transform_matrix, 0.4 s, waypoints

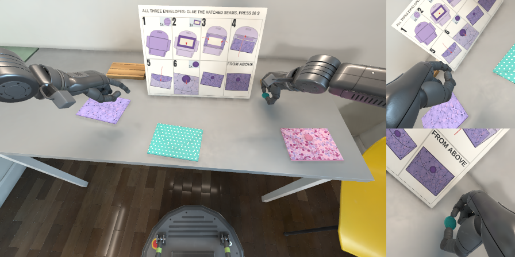R 570 -274 45, 4 0 -100, 99 10 4, 12, tips 17 26 106, 18 64 107, 6 44 70, -10 40 63, -21 39 57. L 470 251 122, 8 -4 -100, -86 51 -9, 0, tips 32 -78 95, 28 -109 121, 6 -40 64, -10 -37 59, -22 -37 55. Base. Head 0 49. Camera 148 0 492, 53 0 -85, 0 -100 0
right matrix: -0.095 0.995 0.039 0.570 0.995 0.095 -0.001 -0.274 -0.005 0.039 -0.999 0.045; gripper: 0.012; thumb: 0.017 0.026 0.106; index: 0.018 0.064 0.107; middle: 0.006 0.044 0.070; ring: -0.010 0.040 0.063; little: -0.021 0.039 0.057
left matrix: -0.508 -0.857 0.082 0.470 -0.861 0.506 -0.044 0.251 -0.004 -0.093 -0.996 0.122; gripper: 0.000; thumb: 0.032 -0.078 0.095; index: 0.028 -0.109 0.121; middle: 0.006 -0.040 0.064; ring: -0.010 -0.037 0.059; little: -0.022 -0.037 0.055
base: 0.000 0.000 0.000
head: -0.001 0.851

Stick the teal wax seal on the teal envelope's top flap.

right matrix: -0.155 0.988 0.021 0.503 0.988 0.154 0.007 -0.122 0.004 0.022 -1.000 0.034; gripper: 0.011; index: 0.017 0.063 0.107; middle: 0.006 0.043 0.071; ring: -0.010 0.041 0.063
left matrix: -0.674 -0.733 0.093 0.451 -0.739 0.668 -0.088 0.224 0.003 -0.128 -0.992 0.099; thumb: 0.033 -0.078 0.095; little: -0.021 -0.037 0.054
